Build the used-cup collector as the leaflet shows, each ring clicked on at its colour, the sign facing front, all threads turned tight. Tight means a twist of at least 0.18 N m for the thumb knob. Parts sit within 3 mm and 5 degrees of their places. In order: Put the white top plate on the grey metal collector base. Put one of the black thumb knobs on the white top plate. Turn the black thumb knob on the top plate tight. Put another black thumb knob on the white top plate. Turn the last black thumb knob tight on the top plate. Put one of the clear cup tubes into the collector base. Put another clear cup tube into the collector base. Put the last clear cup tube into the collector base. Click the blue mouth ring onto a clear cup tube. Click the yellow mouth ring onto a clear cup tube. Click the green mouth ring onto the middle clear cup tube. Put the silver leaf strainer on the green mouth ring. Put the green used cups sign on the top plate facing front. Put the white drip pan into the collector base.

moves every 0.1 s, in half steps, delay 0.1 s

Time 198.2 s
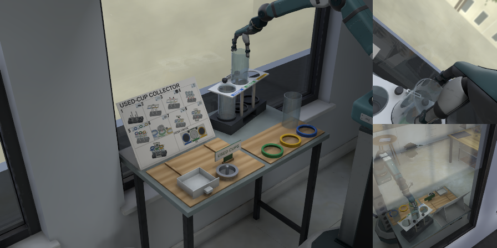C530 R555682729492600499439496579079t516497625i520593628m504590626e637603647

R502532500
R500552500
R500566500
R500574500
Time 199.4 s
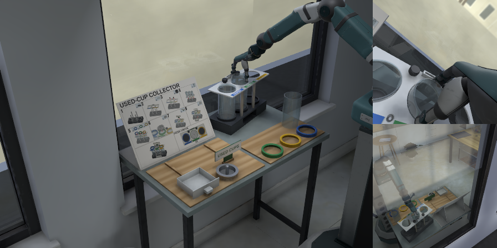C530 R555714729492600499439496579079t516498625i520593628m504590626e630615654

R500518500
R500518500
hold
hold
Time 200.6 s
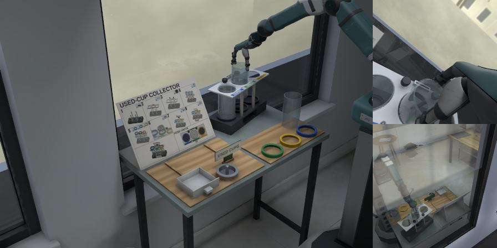C530 R555696729492600499439496579079t514497625i520592628m504589626e634607650

R500434500
R500436500
R500446500t501513502i500501500
R500458500
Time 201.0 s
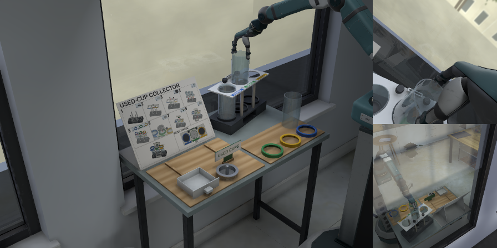C530 R555683729492600499439496579079t514497625i520593628m504590626e637603647

R500476500
hold
Ri500498500m500490499
hold
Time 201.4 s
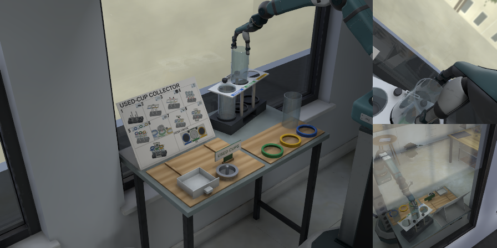C530 R555680729492600499439496579079t515498625i521594628m504590626e637602646

hold
R502502500500500498500
R502504500
R500506500498500498500
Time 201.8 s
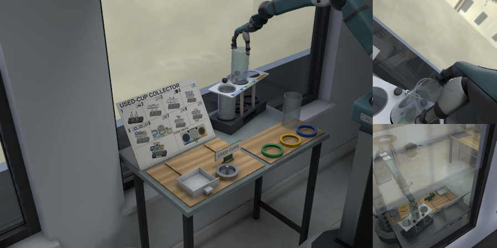C530 R555680729493600498439497579079t515498625i521593627m504590626e637603646

R500508498
R500510498
R500508500
R500504500
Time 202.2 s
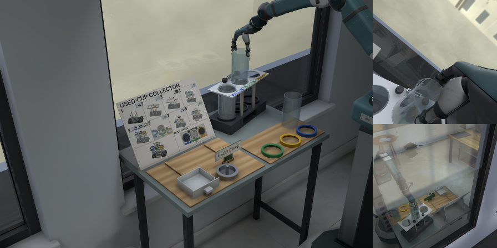C530 R555682729493600498439498579079t515498625i521593627m503590626e636604647

hold
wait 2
Rt498511501m501490499
hold
hold
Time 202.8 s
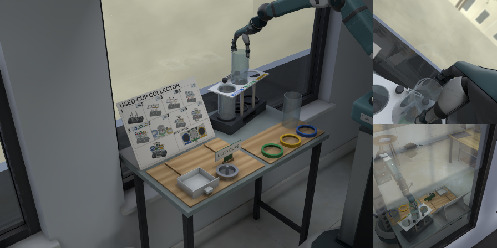C530 R555683729493600498439498579079t515498625i521593627m504590626e636604647

R502518500
R502540500
R500564500
R500580500
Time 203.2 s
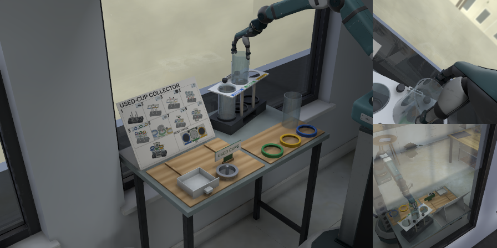C530 R555687729493600498439498579079t515498625i521593627m504590626e636605648

R500584500
R500580500
R502570500
R502558500
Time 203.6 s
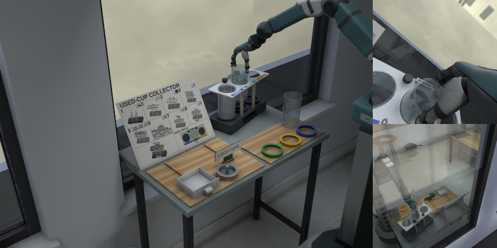C530 R555705729493600498439498579079t515498625i521593627m504590626e632611652

R500540500
R500526498t500511501
R500518500
R500516500
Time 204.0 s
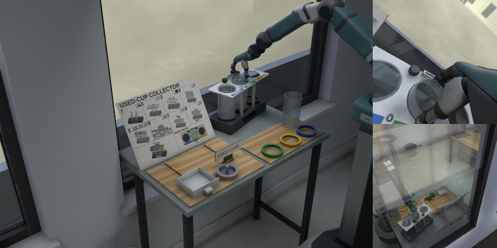C530 R555715728493600498439498579079t515498625i521593627m504590626e630616655

R500508500
R500502500
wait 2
R502498498t500506501m500495500
R503494495t499500500m500499500
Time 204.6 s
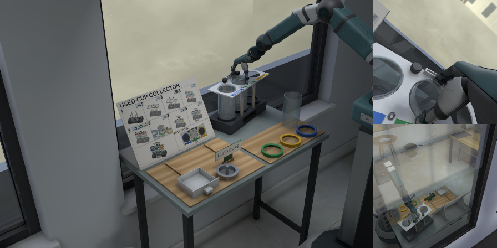C530 R555717729493600498439498579079t515498625i521593627m504590626e630616655

R503486495t500499500i500501500m500501500
R502482498t500499500
R500488500
R500496500t500501500m500504500
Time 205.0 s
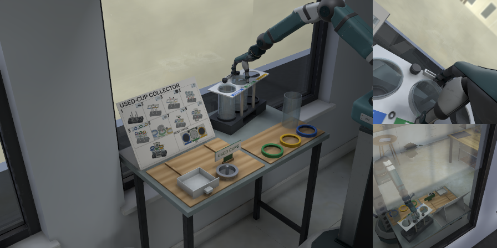C530 R556714728493600498439497579082t515496625i521594627m504592626e630615654

Rt500500499i500501499m500507500
Ri500503498
Rt500492499i500510498m500510499
R502490500t500491499i500511498m500509499
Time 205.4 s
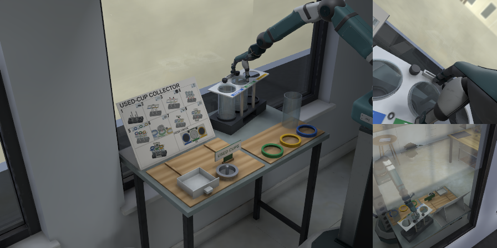C530 R556714728493600498439498579086t515496624i521596626m504598626e630615654

R508482501
R526476498500502500500
R546472497500504500500
R569476489500506498500
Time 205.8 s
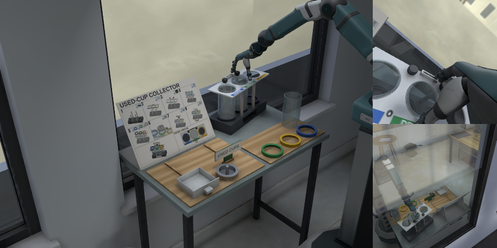C530 R558711728493600498440498580096t515488623i521605624m504606625e632612653

R588482479502506498500
R596496467501504496500
R597512461501504494500
R593524460
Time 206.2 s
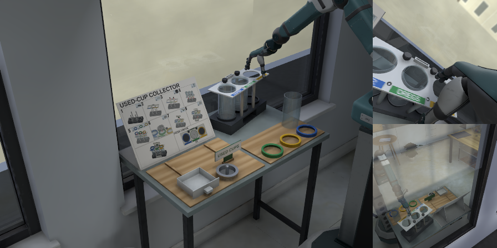C530 R578708722495600499443497582096t515488623i521605624m504606625e644599647

R593528460499504494500
R593530460499504494500
R593530460499504494500
R589528462499506496500
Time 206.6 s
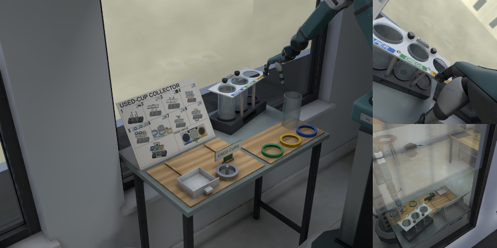C530 R596713714498600500445499584096t515488623i521605624m504606625e649594644

R582524467500508498500
R565518476500508498500
R544514485500506498500
R523518494
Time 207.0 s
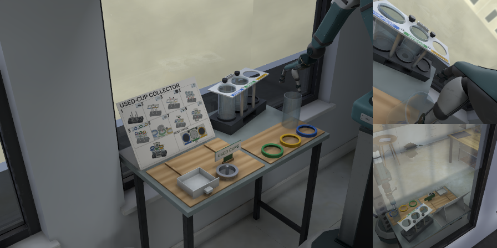C530 R614718706499600501451499587096t515488623i521605624m504606625e655591642

R510524500
R502516502
hold
hold
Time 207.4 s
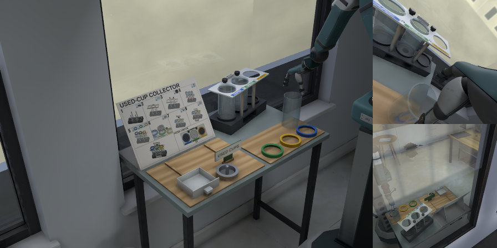C530 R616722706500600500451500587096t515488623i521605624m504606625e654592644

hold
hold
hold
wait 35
R500512500
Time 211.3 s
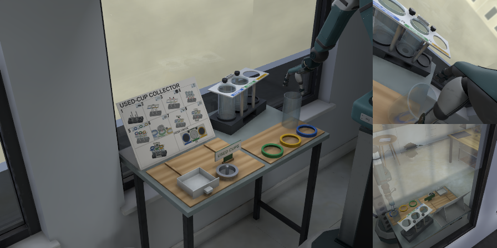C530 R616722706500600500451500587096t515488623i521605624m504606625e654592644

R500524500
R498528502
R498528502
R500524500
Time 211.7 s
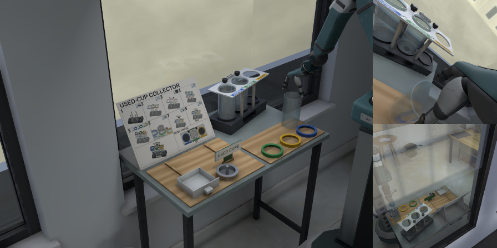C530 R616727706500600500451500587096t515488623i521605624m504606625e652596648

R502520498
R500512500
hold
hold
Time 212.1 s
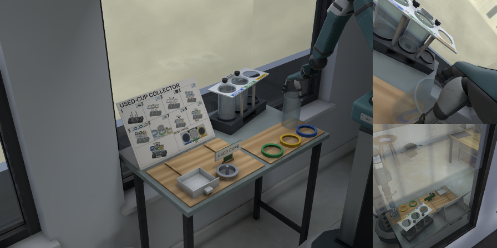C530 R616730706500600500451500587096t515488623i521605624m504606625e651598650

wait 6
Rt500509501i500493501m500495500
hold
Rt500508501i500493500m500495500
Rt500506500i500495500m500495500
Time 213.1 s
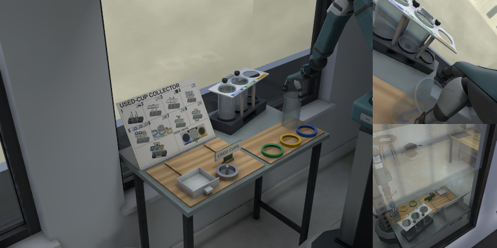C530 R616730706500600500451500587088t515497624i521598625m504601625e651598650

Rt500506500i500495500m500495500
Rt501500500i500494500m500495500
Rt500498500i500499500m500495500
Rm500495500
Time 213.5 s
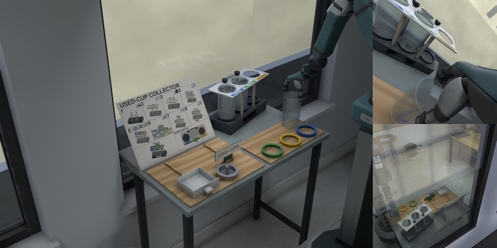C530 R616730706500600500451500587082t515498624i521593625m504596625e651598650

Rm500495500
Rm500495500
Rt500504500i500498500m500499500
Rt500511501i500493501m500498500
Rt500517501i500490501m500496500
Rt500518501i500489501m500494500
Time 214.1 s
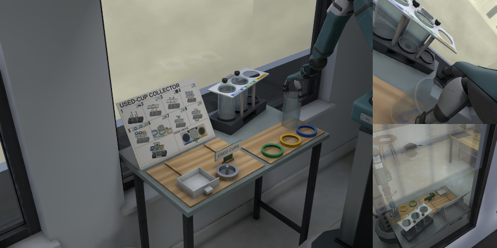C530 R616730706500600501451500587078t515499624i521592626m504592625e651598650

R500492500t501518501i500488501m500493500
R500478500
R496466503i500489500
R492458511
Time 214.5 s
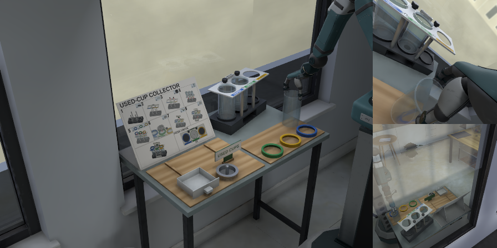C530 R616726706500600501451499587077t515499624i521592626m504591625e653595647

R483442523
R477422532
R473410534500498500500
R471404537
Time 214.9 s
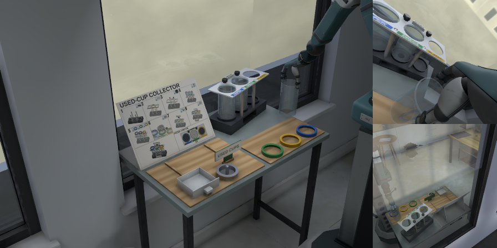C530 R611711712500600500451500587077t515499624i521592625m504591625e656590640

R472404539
R468404539500498500500
R464408542
R460410544500498500500
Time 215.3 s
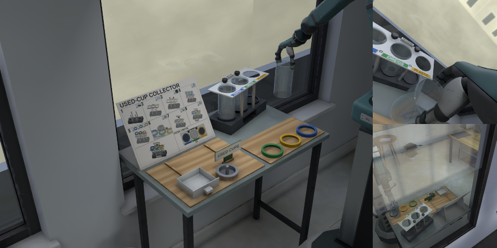C530 R604690721500600500450500586077t515499624i521592625m504591625e658587635

R453418548500496500500
R443428553502496500500
R434442561502496502500
R427460564502496502500
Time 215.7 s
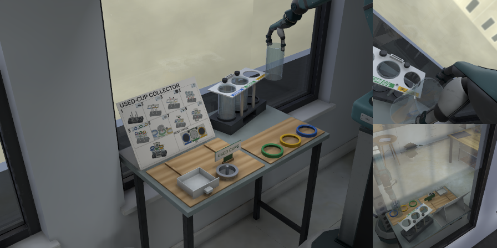C530 R592674733500600500447500585077t515499624i521592625m504591625e654590640

R423480562500494500500
R420498561500494500500
R431510551502496502500
R451514534502496502500
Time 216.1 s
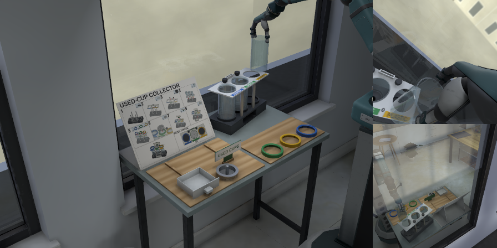C530 R576673746501600500444501583077t515499624i521592625m504591625e644603652

R470516519
R487522508
R496520503
hold
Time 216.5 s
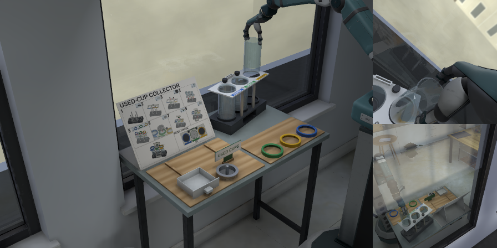C530 R572677749500600500443500582077t515499624i521592625m504591625e641608656

R502500498
hold
hold
R500500502
R500506502
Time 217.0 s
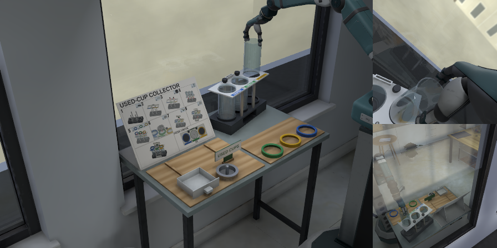C530 R572677749500600501443500582077t515499624i521592625m504591625e641607655

R502510502500498500500
R502510500502498498500
R500510500
R500510500
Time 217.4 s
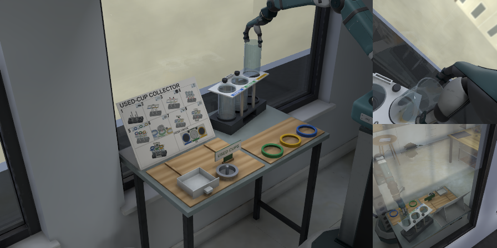C530 R572680749501600501442500581077t515499624i521592625m504591625e641608656

R500510500500500500500
R500510500
R500508500
hold
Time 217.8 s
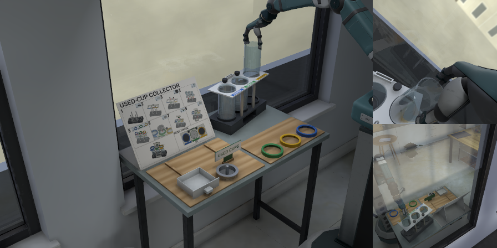C530 R572682749501600501442500581077t515499624i521592625m504591625e640609656

hold
hold
R502512498
R502530498
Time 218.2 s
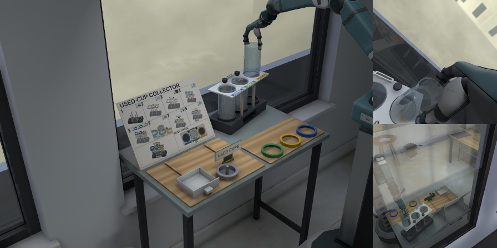C530 R572683749501600501442500581077t515499624i521592625m504591625e640609656

R500552500
R500566500
R500574500
R500574500
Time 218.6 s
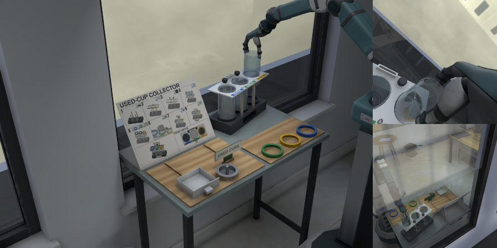C530 R572697749501600501442500581077t515499624i521592625m504591625e639613659

R502568498
R500558500
R500548500i499489501m501494500
R500538500
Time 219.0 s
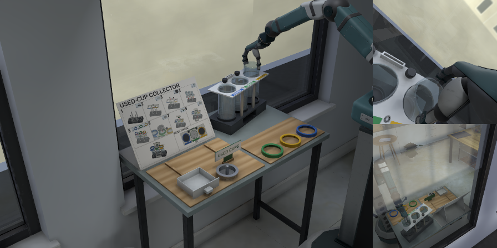C530 R572711749501600501442500581077t515499624i521592625m504591625e637618662

R500526498
R502520498
R502516500
R500512500
